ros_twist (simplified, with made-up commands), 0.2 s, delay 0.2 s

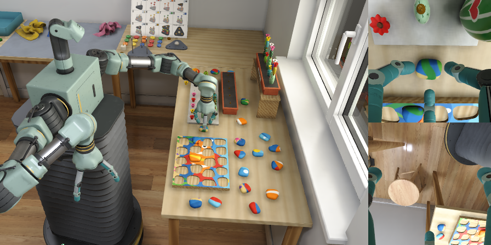R 279 -359 262, 0 0 -100, 17 99 0, 142, tips 0 -82 147, 71 41 147, -71 41 147. L 546 309 45, -1 3 -100, 76 65 1, 50, tips 0 33 146, 29 -16 146, -28 -17 146. Base. Camera 756 -1082 1181, -17 76 -63, 97 24 2

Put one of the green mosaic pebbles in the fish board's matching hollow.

right_twist: {linear: {x: 0.000, y: 0.000, z: 0.000}, angular: {x: 0.00, y: 0.00, z: 0.00}}
right_gripper: {position: 0.142}
right_thumb: {thumb_x: 0.000, thumb_y: 0.000, thumb_z: 0.000}
right_index: {index_x: 0.000, index_y: 0.000, index_z: 0.000}
right_middle: {middle_x: 0.000, middle_y: 0.000, middle_z: 0.000}
left_twist: {linear: {x: 0.003, y: 0.002, z: -0.037}, angular: {x: 0.00, y: 0.00, z: 0.00}}
left_gripper: {position: 0.051}
left_thumb: {thumb_x: 0.000, thumb_y: 0.000, thumb_z: 0.000}
left_index: {index_x: 0.000, index_y: 0.000, index_z: 0.000}
left_middle: {middle_x: 0.000, middle_y: 0.000, middle_z: 0.000}
cmd_vel: {linear: {x: 0.000, y: 0.000}, angular: {z: 0.00}}
